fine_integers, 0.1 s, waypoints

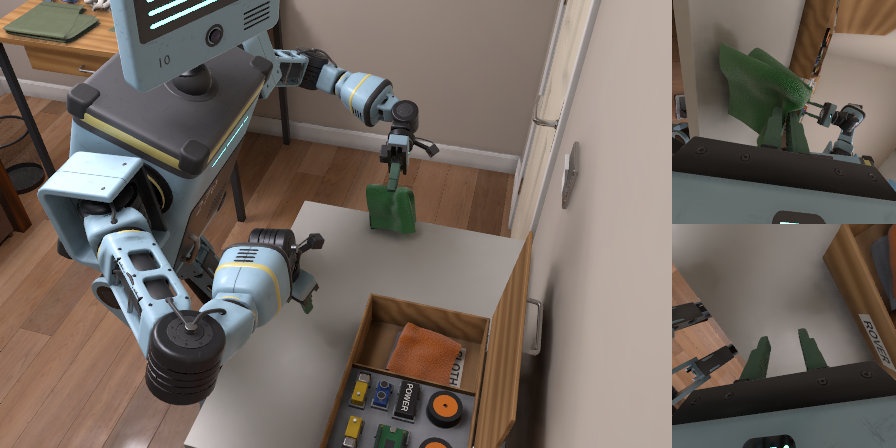R 320 -130 116, 8 25 -97, 94 -34 0, 40. L 424 269 115, 6 -93 -37, 1 -37 93, 8. Base. Camera 642 -878 1096, -22 69 -69, 96 29 -2
31972,-12994,11639,-24274,-17118,-3180,3993,42409,26868,11520,19504,518,495,762,0,0,0

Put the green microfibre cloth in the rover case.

31979,-12996,11562,-24222,-17186,-3270,3993,42604,24197,15697,20849,343,358,513,-1,36,1
